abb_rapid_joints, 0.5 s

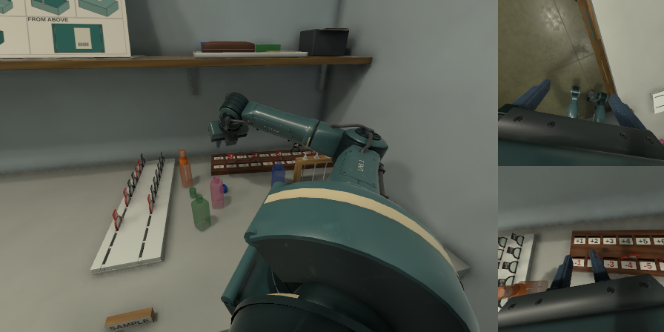R joints 105 101 -94 99 -123 70 47, 408 -668 122, 48 -50 -72, -71 -70 2, 32. L joints 129 25 -113 69 124 -98 39, 520 169 247, 0 0 -100, 0 -100 0, 110. Torso joints 252. Base. Head -67 29. Camera 65 -83 406, 34 -80 -49, -92 -39 0
T_ROB_R: MoveAbsJ [105.2,100.6,-94.4,99.5,-122.8,69.9,46.6], vmax, fine, tool0;
T_ROB_R: g_MoveTo 32.3;
T_ROB_L: MoveAbsJ [128.7,24.9,-113.2,68.9,123.9,-98.1,39.3], vmax, fine, tool0;
T_ROB_L: g_MoveTo 110.0;
Set_torso [252.1];
Set_base [0.0,0.0,0.0];
Set_head [-66.8,29.2];

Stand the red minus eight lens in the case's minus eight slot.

T_ROB_R: MoveAbsJ [104.5,102.9,-90.5,107.6,-110.3,68.0,28.9], vmax, fine, tool0;
Set_base [-0.1,0.1,0.0];
